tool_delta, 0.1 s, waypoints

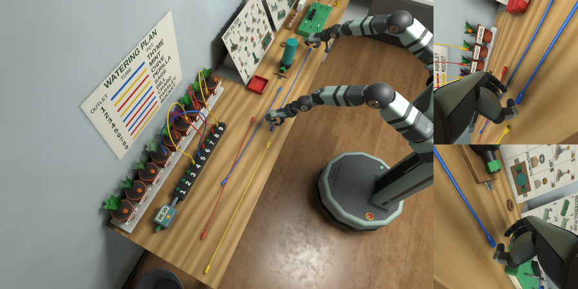R 539 1118 1260, 16 94 30, -89 1 45, 10, tips 15 23 90, 14 56 92, 5 37 62, -9 34 55. L 262 1118 721, -15 94 -30, 90 1 -44, 10, tips 15 -23 90, 14 -56 92, 6 -36 62, -8 -33 55. Base. Camera 1151, -1 88 48, 100 1 0

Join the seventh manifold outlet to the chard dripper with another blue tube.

R507499513500500501501t501499500i500500500m500500499r500500499 L503500516499500496501t500500500i500500500m500500500r500500500 B500500500
